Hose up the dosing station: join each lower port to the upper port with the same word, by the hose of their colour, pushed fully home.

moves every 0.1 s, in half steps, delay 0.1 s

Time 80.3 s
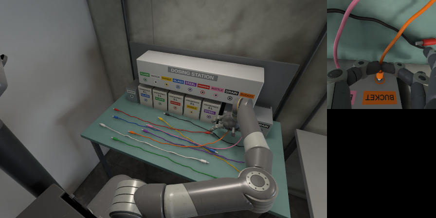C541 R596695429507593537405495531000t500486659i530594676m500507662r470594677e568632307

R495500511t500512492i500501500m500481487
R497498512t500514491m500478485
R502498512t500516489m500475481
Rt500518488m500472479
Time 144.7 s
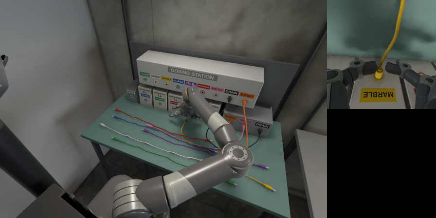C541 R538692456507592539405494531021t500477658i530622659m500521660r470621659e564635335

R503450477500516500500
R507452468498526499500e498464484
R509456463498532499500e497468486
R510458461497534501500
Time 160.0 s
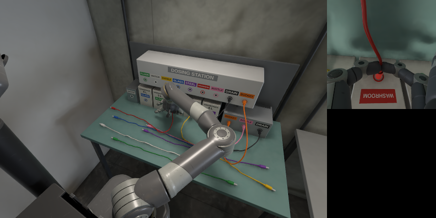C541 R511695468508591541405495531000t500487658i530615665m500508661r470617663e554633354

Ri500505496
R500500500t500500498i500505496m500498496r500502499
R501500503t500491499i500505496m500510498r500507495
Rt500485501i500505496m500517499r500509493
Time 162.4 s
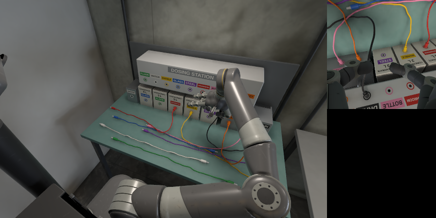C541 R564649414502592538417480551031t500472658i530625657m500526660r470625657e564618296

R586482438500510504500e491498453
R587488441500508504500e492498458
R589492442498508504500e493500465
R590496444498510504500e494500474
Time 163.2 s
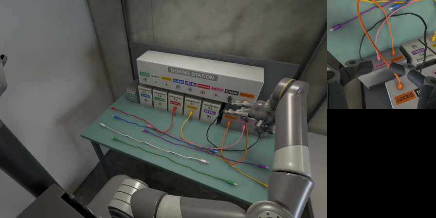C541 R606646386500592539426473562031t500472658i530625657m500526660r470625657e561619278

R589524448499512502500e500510494
R585536451498512499500e502516494
R580548458495512496500e502520494
R568564466494514493500e507526494
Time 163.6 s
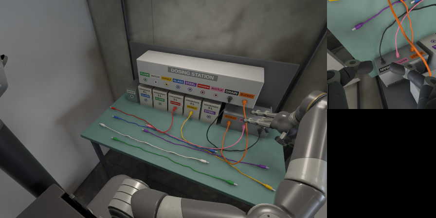C541 R625654375503592538432474568031t500472658i530625657m500526660r470625657e562622278

R556580474493514491500e505536487
R536594480492514488500e506542481
R513598490490514487500e501546472
R480594500489512485500e497540466
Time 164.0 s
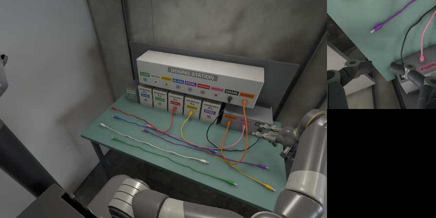C541 R634674370513594532438483577031t500472658i530625657m500526660r470625657e563631274

R453584509489508485500e493532465
R441574512490504487500e494530472
R443568513493502491500
R464556509
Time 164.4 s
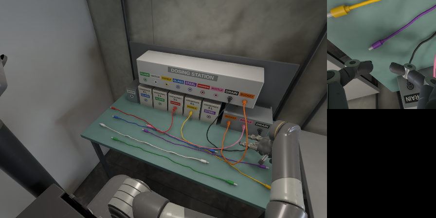C541 R623691372524594524441495580031t500472658i530625657m500526660r470625657e562638268

R481542503498500499500
R496520500
hold
hold
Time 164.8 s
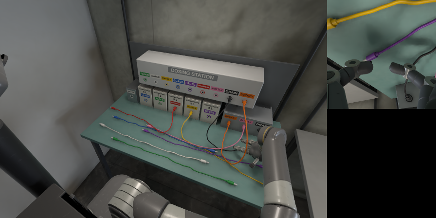C541 R621697372525594523441496580031t500472658i530625657m500526660r470625657e562640267

R499516502500496500500
R497532503500494500500e502522501
R497540503500494500500e502528501
R497540501500496500500e502524501
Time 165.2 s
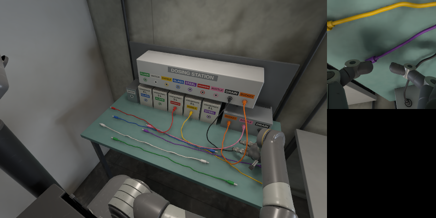C541 R621703373524594524438496578031t500472658i530625657m500526660r470625657e562643267

R499532502500498500500e502518501
R500524500e503516503
hold
hold
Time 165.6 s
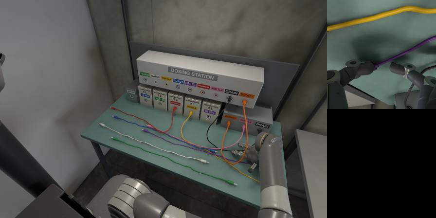C541 R620708373524594524437496578030t500472657i530625657m500526660r470625657e563646267

R499502502
hold
hold
Rt500503501m500496500
Rt500504500m500495500
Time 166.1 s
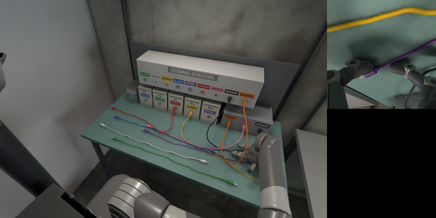C541 R620708373524594524437496578030t500472657i530625657m500526660r470625657e563646267

hold
Rt500503500m500495500
Rt500503501m500495500
Rm500495500
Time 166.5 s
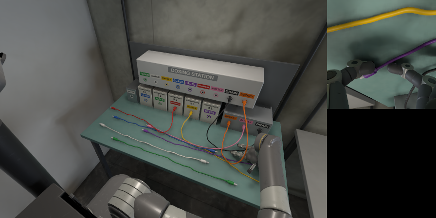C541 R620708373524594524437496578021t500476657i530625657m500520660r470625657e563646267

Rt500503501m500495500
Rt500504500m500495500
Rm500495500
Rt500504500m500495500
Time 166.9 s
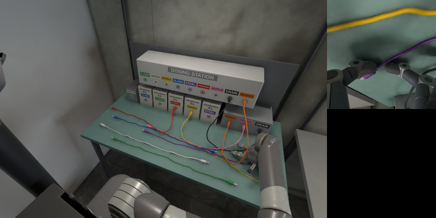C541 R620708373524594524437496578014t500479658i530625657m500515660r470625657e563646267

Rt500504501m500495500
Rm500495500
Rt500504500m500494499
Rt500504500m500494499
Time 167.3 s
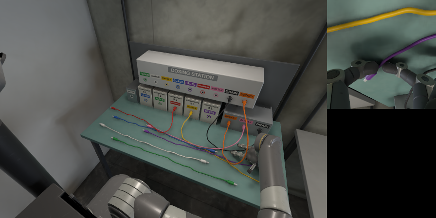C541 R620707373524594524437496578005t500483658i530625657m500511661r470625657e563646267

Rt500504500m500494499
Rt500501500m500499499
Rt500507496i500497503m500487492r500498501
Rt500515491i500493506m500476483r500495504
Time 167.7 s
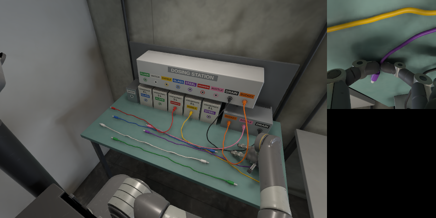C541 R620707373524594524437496578001t500484658i530625657m500508661r470625657e563646267

Rt500520487i500493506m500469475r500492506
Ri500493506r500492506
Ri500492506r500492506
R503502499m500469476r500492505
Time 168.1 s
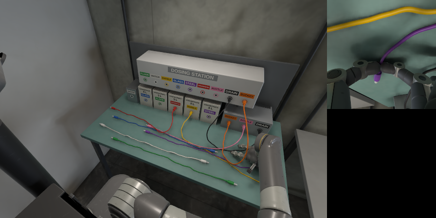C541 R620708373523594525437495578000t500486657i530623659m500507660r470617663e563647267

Rt500519487r500492505
Ri500492506r500492505
Rt500520487m500469475r500492505
Rr500492505
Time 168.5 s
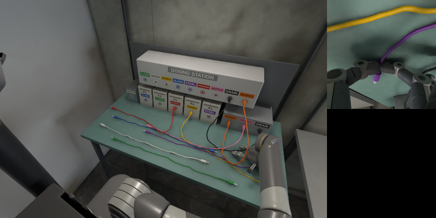C541 R620708373523594525437495578000t500486657i530621660m500507660r470608669e563647267

R503500499r500492504
R503482499i500492506r500492504
R503462499r500493503
R500454500i500492505m500468474r500496502
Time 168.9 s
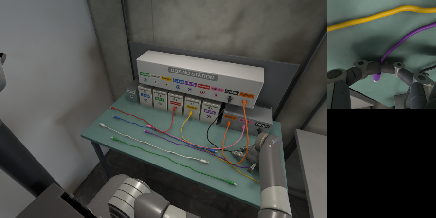C541 R621705373523594525437495578000t500486658i530615664m500507660r470598675e563644267

R500458500t500518489i500492505m500472479r500496502e500480504
R500476500t500514491i500492505m500476483r500493503
Rt500511494i500492505m500481488r500493503
Rt500510494i500492505m500483489r500497501
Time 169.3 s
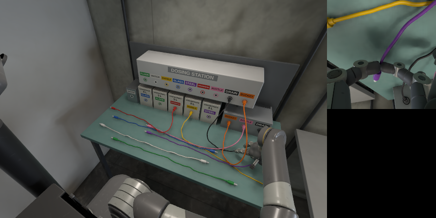C541 R621698373523594524437496578000t500486658i530607670m500507661r470591678e562641267

Ri500492504r500502499
Ri500491504r500504499
R499498497i500493503r500504499
R503486488500498500500
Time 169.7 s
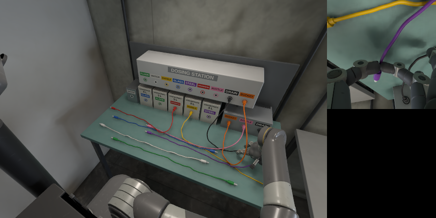C541 R620698373523594524437496578000t500486659i530597675m500507661r470592677e562641267

R506476474r500501499
R513478447502494501500
R517484423503490503500e473504441
R509482406503488503500t500512493i500501500m500481487e466508432
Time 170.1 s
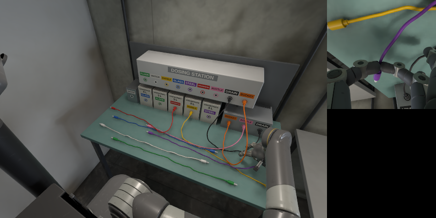C541 R622694365522594526434495575000t500486659i530594676m500507661r470594677e559640259

R490480405504486502500t500514491m500478484r500501500
R461472417506484500500t500516490m500475482
R433466431506484500500t500518488m500473479e442496422
R418466448504484502500t500519487m500470476e444502431
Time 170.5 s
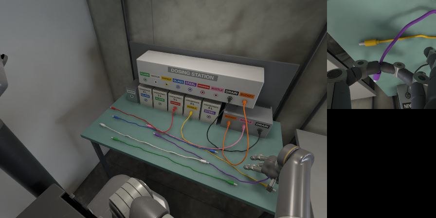C541 R617688345518593532426492567000t500486658i530595676m500507661r470595676e547640241

R411466465504486502500t500521485m500467473e455528447
R410468482504486502500e476574468
R414474494502488501500
R412476509502488501500e500580504
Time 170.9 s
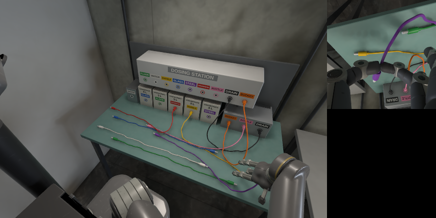C541 R597681339515592537419490558000t500486658i530595676m500507661r470595676e538650232

R402474522501488503500i500499500e511574515
R402480537503490503500e515542521
R404482549502490501500e520514524
R408484559502490501500e530504532
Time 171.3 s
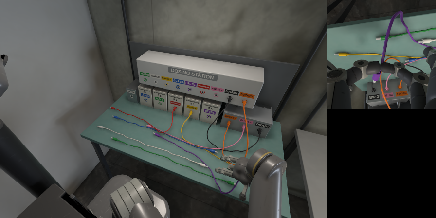C541 R576676344513591540415489552000t500486658i530594676m500507661r470595676e541661236

R413486563502490501500e538498544
R415488569502492501500e545496553
R418492572502492501500e548492561
R423492576500492500500e554490572
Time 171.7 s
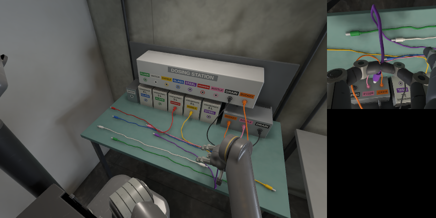C541 R557673359511591541412490546000t500486658i530594676m500507661r470595676e551659247

R428492580500492500500e554474583
R432496584502492501500
R438498587501492503500
R444500592499492502500e543474611
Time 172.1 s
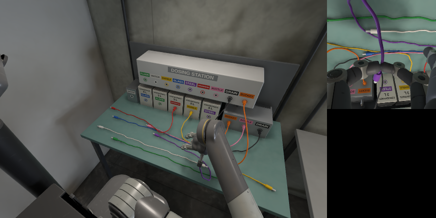C541 R542672377509591541409490541000t500486658i530594676m500507661r470595676e562652267

R451502597499490502500e537478613
R460506600499490502500e528486614
R472508603499492502500e517486615
R482512605497492501500e511490609
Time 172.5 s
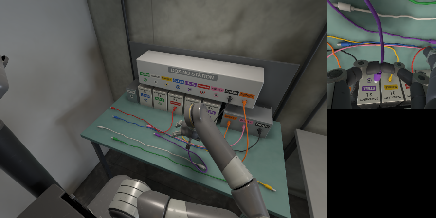C541 R532673399505592540407490535000t500486658i530594676m500507661r470595676e569647293

R492516607497492503500
R504518606497492503500
R517522600497492503500e492502581
R535522582498492504500e492510560
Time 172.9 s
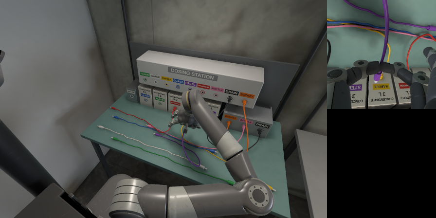C541 R531676422501593536405489530000t500486658i530594676m500507661r470595676e569645315

R556522552498494506500e496512524
R573524528498496504500e501512503
R584536518498498504500e502520494
R585544514499498502500t500519487m500470476r500499500e503518493
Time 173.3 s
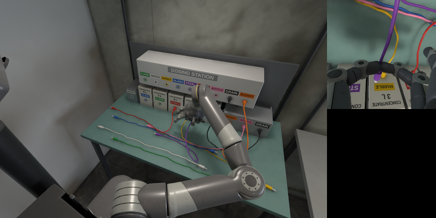C541 R541681432496594534404487526000t500486658i530594676m500507661r470595676e569647319

R579548509t500521485m500467473e501524492
R564538507500500500500e500518494
R548534505r500501500e500514500
R530524502e500514500
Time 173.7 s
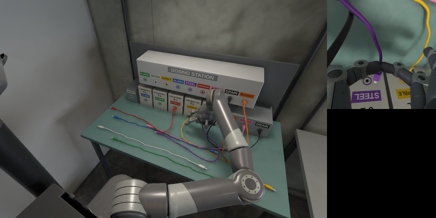C541 R559691435494594532404485525000t500486658i530594676m500506661r470594677e569651317

R513510501t500519487i500499501m500471477r500499501e500508500
Rt500515490i500494503m500475482r500494502
Rt500512493m500480487
Rt500511493i500497501m500482488r500497501
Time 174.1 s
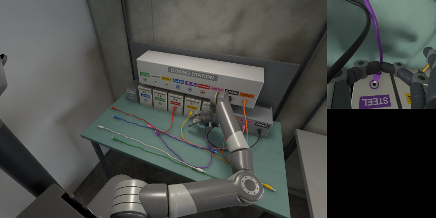C541 R562693435494594533404485525000t500486659i530591678m500507662r470591678e569653317

Ri500502499r500502499
Ri500504498r500504499
hold
Ri500503499
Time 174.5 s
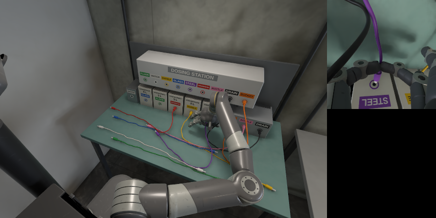C541 R562693435494594533404486525000t500486659i530592677m500507662r470592677e569653317

Rr500501499
hold
R501498503498500499500
R509494510493502501500
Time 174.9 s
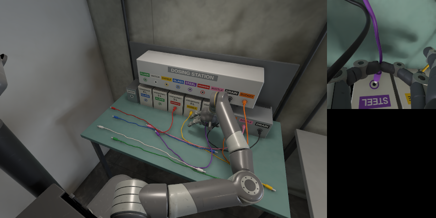C541 R562693435494594532404486525000t500486659i530594677m500507662r470594677e569652317

R510492517490502502500
R508498518
R504504517498500499500
R504508517
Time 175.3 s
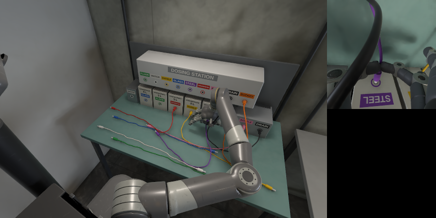C541 R564693438494596528405486527000t500486659i530594677m500507662r470594676e568648324

R503508514
R502504510
R503500508
R505500509t500513492m500479486
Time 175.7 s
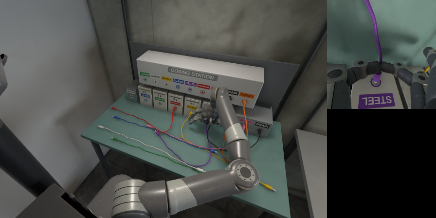C541 R564694441494596527405486527000t500486659i530594677m500507662r470594676e567648326

R505500509t500515490m500476482r500501500
Rt500517489m500473480
Rt500519487m500471477
Rt500521486m500468474
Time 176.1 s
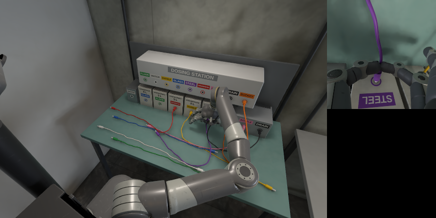C541 R564694441494596527405486527000t500486659i530594677m500507662r470595676e567648326

Rt500522484m500467472
R504500506
R505500513
R508502518t500521485
R507502520r500499500e496508520
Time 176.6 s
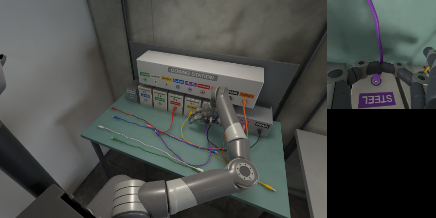C541 R565694443494596528405486527000t500487659i530594677m500507662r470595676e567648328

R508502523e496508520
R510502524
R512502529
R514502534
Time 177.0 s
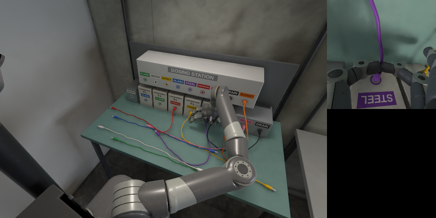C541 R565694444494596527405486527000t500487659i530594677m500507662r470594676e566648330

R511504531
Rt500519487i500501499m500469476r500501500
R509502530t500517489i500503499m500472480r500503499
Rt500515490i500505498m500475482r500505498
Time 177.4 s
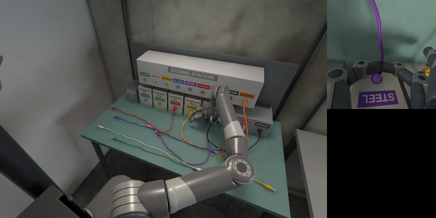C541 R566694445493596527405486528000t500487658i530594676m500507661r470595676e566648331

Rt500513492i500506497m500478485r500506497
R508502527t500511493i500507496m500481488r500507496
R505502519t500508495i500508496m500485491r500509495
R504500512t500506497i500509495m500489494r500509495
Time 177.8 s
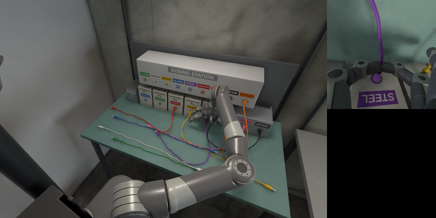C541 R566694445494596527405486528000t500486659i530600674m500507661r470600674e566648330

R503500503t500505498i500509495m500492496r500509495
R502500496i500508495m500491495r500509495
R500500494t500506497i500506496r500507496
R499500493i500503497m500490494
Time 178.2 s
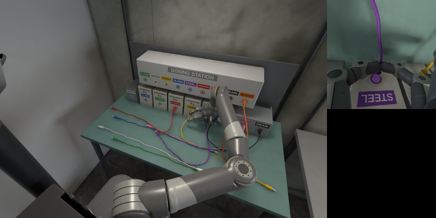C541 R565694444494596528405486527000t500485659i530613667m500507662r470613667e567648328

R499500493t500507496i500503498m500489494r500502498
R500500496t500508496i500500499m500488493r500503497
Rt500508495i500498501m500487492r500502498
Rt500509495i500499501r500497502
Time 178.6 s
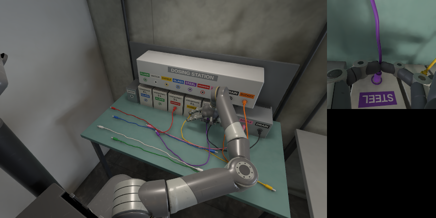C541 R565694443494596528405486527000t500485659i530614665m500507662r470616664e567648327

R499500497t500508495m500488492r500496503e501510503
R497500501t500502497i500504497m500496495r500501499e500510504
R499500502t500495498i500507494m500508497r500508494e500504504
Rt500492499m500513499r500511491e499500502
